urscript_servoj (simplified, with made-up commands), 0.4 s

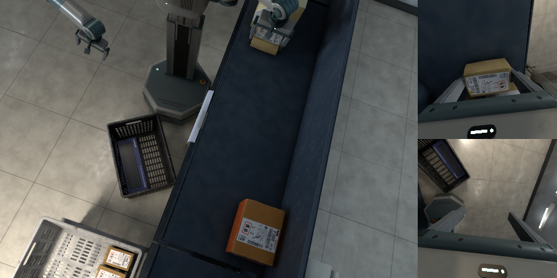R joints 107 54 -106 121 -83 103 75, 476 -362 1206, -15 -32 -94, -14 -93 34, 128. L joints 150 -14 115 81 -158 -101 114, 443 441 1581, -21 3 -98, -13 -99 0, 118. Torso joints 901. Camera 1324 258 2612, -36 4 -93, -22 97 13
right: servoj([1.8647, 0.9419, -1.8550, 2.1051, -1.4466, 1.8054, 1.3023])
right: rq_move(1)
left: servoj([2.6150, -0.2372, 2.0127, 1.4184, -2.7628, -1.7585, 1.9917])
left: rq_move(21)
set_torso([0.901])

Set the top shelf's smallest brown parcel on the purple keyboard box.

left: servoj([2.6149, -0.2386, 2.0119, 1.4178, -2.7635, -1.7603, 1.9916])
left: rq_move(29)
